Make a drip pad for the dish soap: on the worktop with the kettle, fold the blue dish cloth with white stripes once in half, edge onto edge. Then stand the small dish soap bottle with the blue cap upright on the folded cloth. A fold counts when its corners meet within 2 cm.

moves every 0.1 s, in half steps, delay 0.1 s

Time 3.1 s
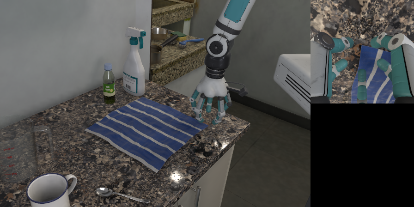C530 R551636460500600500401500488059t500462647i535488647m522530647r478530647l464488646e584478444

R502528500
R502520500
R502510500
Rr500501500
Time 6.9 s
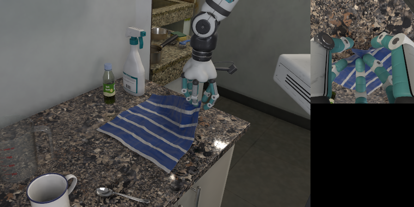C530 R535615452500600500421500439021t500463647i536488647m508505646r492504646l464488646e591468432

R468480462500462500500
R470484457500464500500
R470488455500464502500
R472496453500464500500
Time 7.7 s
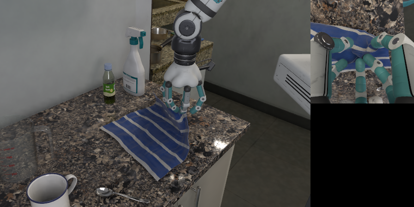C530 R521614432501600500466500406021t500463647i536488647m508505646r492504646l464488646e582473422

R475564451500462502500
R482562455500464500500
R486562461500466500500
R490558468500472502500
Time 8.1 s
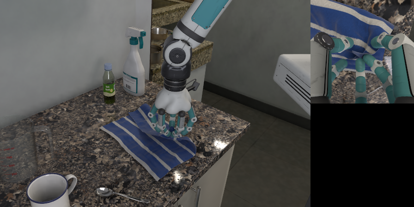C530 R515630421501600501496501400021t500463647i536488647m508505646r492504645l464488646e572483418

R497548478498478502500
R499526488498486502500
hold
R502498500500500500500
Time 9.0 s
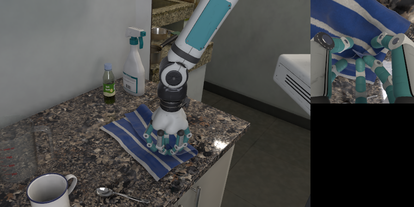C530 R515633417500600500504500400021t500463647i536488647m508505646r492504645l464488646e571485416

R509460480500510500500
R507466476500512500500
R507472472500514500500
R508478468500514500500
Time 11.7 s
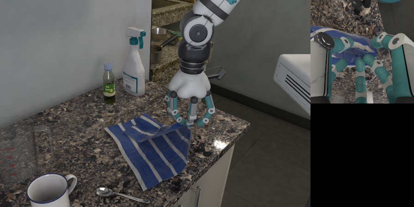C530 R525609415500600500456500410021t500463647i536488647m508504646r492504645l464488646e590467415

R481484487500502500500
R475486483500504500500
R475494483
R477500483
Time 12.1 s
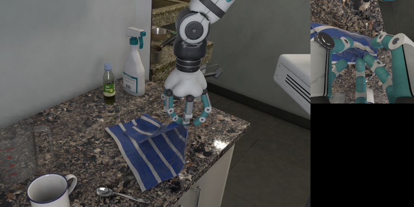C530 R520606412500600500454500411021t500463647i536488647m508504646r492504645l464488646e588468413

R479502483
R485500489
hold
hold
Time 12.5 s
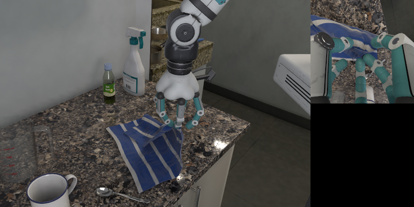C530 R516607410500600500454500411021t500463647i536488647m508504646r492504645l464488646e586469412

hold
R492492502500504500500
R480486501500508500500
R474486499500508500500
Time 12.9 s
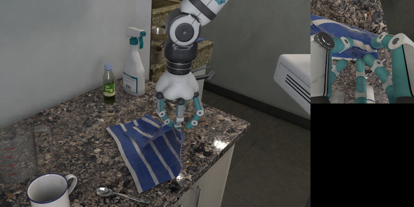C530 R514605410500600500452500412021t500463647i536488647m508504646r492504645l464488646e586470412

R472490497500506500500
R472494495
R472498495
R474502493500498502500
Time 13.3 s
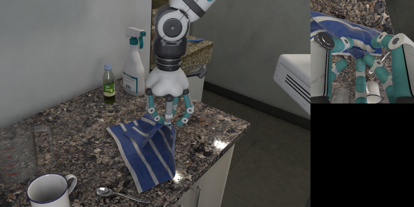C530 R508604409501600500449501414021t500463647i536488647m508504646r492504645l464488646e583472412

R476504491
R488504495
R498500498
hold
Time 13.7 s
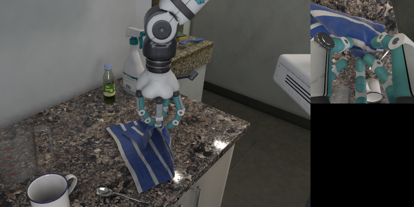C530 R504605408500600501450500413021t500463647i536488647m508504646r492504645l464488646e581474411

R502498502
hold
hold
hold
hold
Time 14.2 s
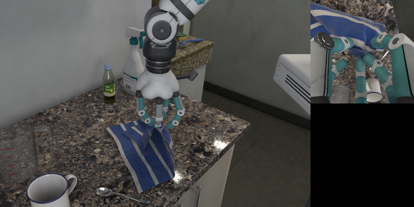C530 R504605408500600501450500413021t500463647i536488647m508504646r492504645l464488646e581474411

R501508486500496500500
R500518470500494500500
R500524466500494500500
R500526468500494500500
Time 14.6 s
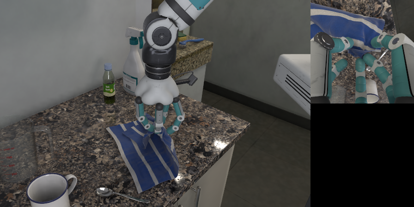C530 R504609403500600501453500412021t500463647i536488647m508504646r492504645l464488646e579476409

R503530472498494500500
R503532474498494500500
R501534476500492500500
R499536480500492500500
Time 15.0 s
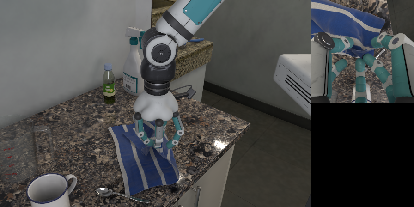C530 R504617396500600500459501409021t500463647i536488647m508504646r492504645l464488646e575480406

R495538482500494500500
R493538484500494502500
R491536488500494502500
R492532492500496500500
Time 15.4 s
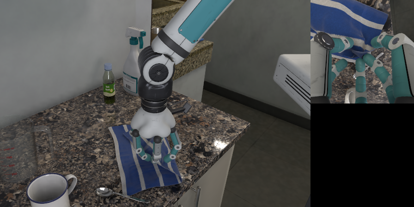C530 R502625393500600501462501407021t500463647i536488647m508504646r492504645l464488646e570486404

R494518496
hold
R502498500
hold
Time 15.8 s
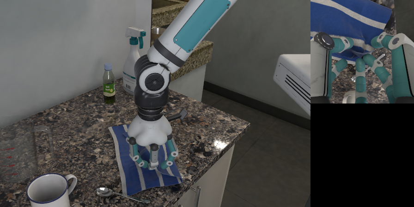C530 R501627393500600501463501407021t500463647i536488647m508504646r492504645l464488646e569489403

hold
R493474514500506500500
R481448529500512500500
R472438533498516502500
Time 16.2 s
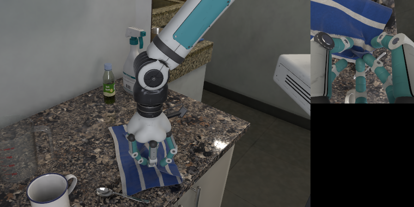C530 R499622395500600501459501409021t500463647i536488647m508504646r492504645l464488646e570486405

R467442530498516500500
R461446528500516500500
R459452524500514500500
R461458520500510500500
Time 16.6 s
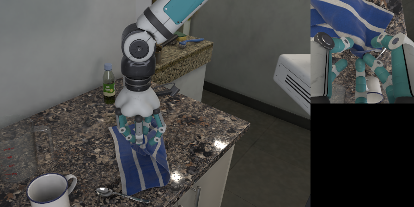C530 R489610402500600500448500415021t500463647i536488647m508504646r492504645l464488646e571485408

R463464518500508500500
R463472514500506500500
R466478510500504500500
R482486505
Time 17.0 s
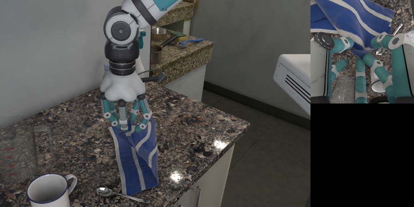C530 R482605404501600500444500417021t500463647i536488647m508504646r493504645l464488646e569488410

R496494502500502502500
hold
hold
hold
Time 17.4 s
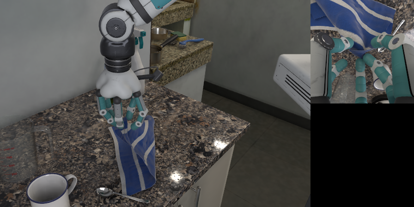C530 R481604404500600500444500417021t500463647i536488647m508504646r493504645l464488646e569488410

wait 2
R494502492
R489508483
R495514478
R509516478500498500500
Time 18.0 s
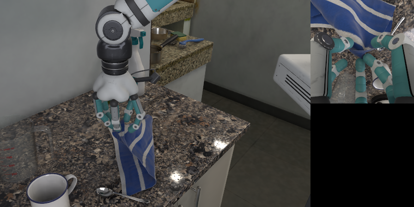C530 R479606401500600500444500417021t500463647i536488647m508504646r493504645l464488646e567490408

R523516481
R533516482
R541518484500498500500
R541524482
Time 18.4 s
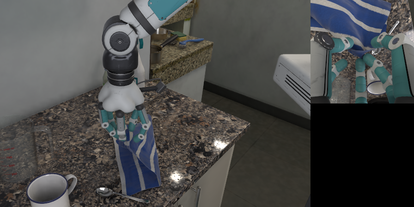C530 R485610397500600500445500417021t500463647i536488647m508504646r492504645l464488646e569488406

R535534480500496500500
R525542481500494500500
R517548483
R509548486500496500500
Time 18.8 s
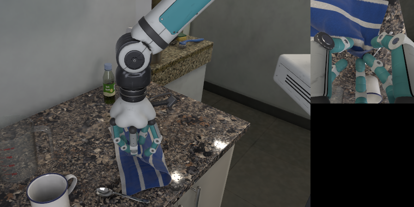C530 R491621392500600500448500415021t500463647i536488647m508504646r492504645l464488646e568490404

R503548488
R500540492
R498522496
R502506500
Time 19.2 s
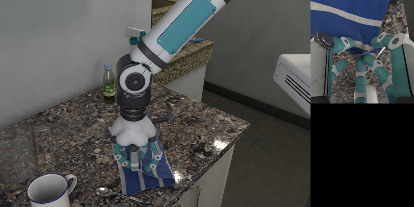C530 R491628391500600500449500414021t500463647i536488647m508504646r493504645l464488646e565495402

R502498502
hold
hold
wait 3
R502510498
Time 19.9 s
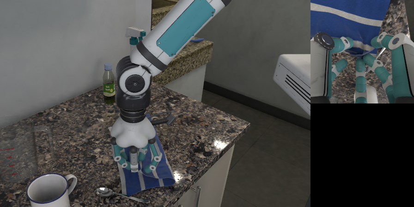C530 R491628391500600500448500414021t500463647i536488647m508504646r492504645l464488646e565495402

R500522496
R500528494
R500526494500502500500
R500526494
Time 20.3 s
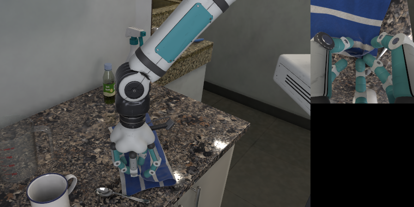C530 R490633390500600500448500415021t500463647i536488647m508504646r492504645l464488646e563499401

R500524496
R500514498
hold
hold
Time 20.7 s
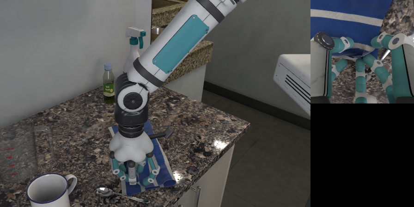C530 R490637389500600500448500415021t500463647i536488647m508504646r493504645l464488646e561502401

hold
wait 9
Rt500504500i496501500m510521501r490521501l504501500
Rt500501500i499500500m518533498r482534499l501500500
Rt500499500m519531498r481532499l499500500
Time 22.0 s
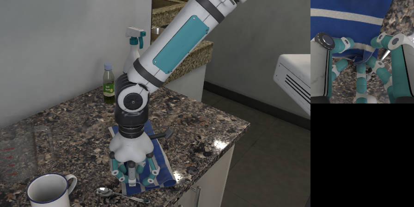C530 R490637389500600500448500415049t500464647i534489647m518526645r482526646l466489646e562502401

R502498500498500502500i502500500m509513500r490514500
R502492498486500509500m501501502r498501501l499500500
R500486496475500515500m498496502r502496501
R498484496471500518500r502496501
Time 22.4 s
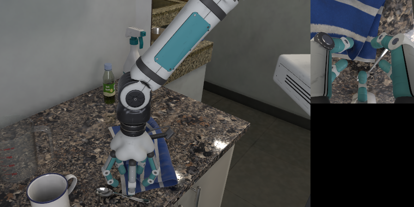C530 R489635388493599488448486416061t500463647i536489647m523532647r477532646l464489646e563499403

R498484494471500518500
R498488494471500518500
R498492494469500518500
R496494492469500520500
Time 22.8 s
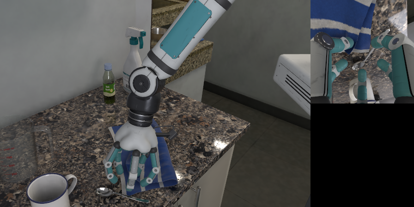C530 R488633385480592467451462421059t500462647i536489647m522531647r478530647l464489646e564495409

R493496490471500520500
R489502483483500511500
R485504473
R489480479
